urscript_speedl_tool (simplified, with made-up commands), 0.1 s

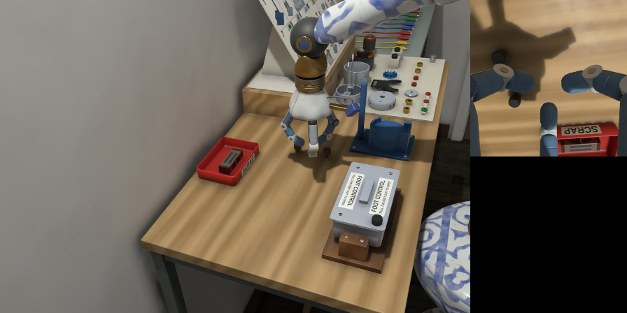R 109 575 802, 1 100 -1, -88 0 -47, 29, tips 0 -23 133, 19 11 133, -19 11 132. Base. Camera 638, -6 59 81, 100 10 0

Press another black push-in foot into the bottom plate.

speedl(in_tool([-0.192, -0.043, 0.061, -0.02, -0.01, -0.30]), a=5)
rq_move(202)
set_thumb([0.000, 0.000, 0.000])
set_index([0.000, 0.000, 0.000])
set_middle([0.000, 0.000, 0.000])
set_base([0.000, 0.000, 0.00])
